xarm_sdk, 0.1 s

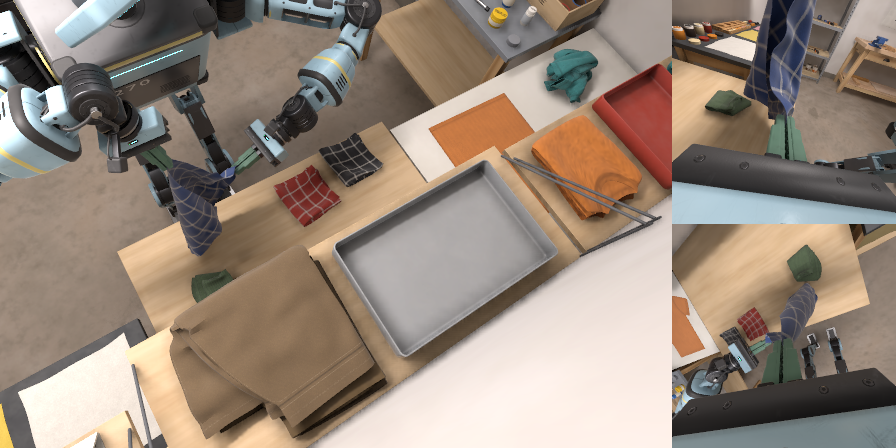R 426 -73 1185, 19 23 -95, -20 -94 -27, 2. L 399 78 974, 10 -93 -36, -99 -11 1, 2. Base. Camera 918 -84 1988, -25 27 -93, 53 84 10
right.set_servo_cartesian([426.2, -73.5, 1185.1, -164.3, -7.7, -13.9])
right.set_gripper_position(13)
left.set_servo_cartesian([398.7, 77.9, 973.9, 178.6, -68.9, -82.5])
left.set_gripper_position(13)
base.move(0.0, 0.0, 0.0)

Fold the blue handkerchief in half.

right.set_servo_cartesian([422.8, -83.8, 1182.8, -163.0, -3.7, -21.8])
right.set_gripper_position(0)
left.set_servo_cartesian([398.3, 88.5, 988.4, 179.5, -65.0, -84.0])
left.set_gripper_position(4)
base.move(0.1, 0.0, 0.0)
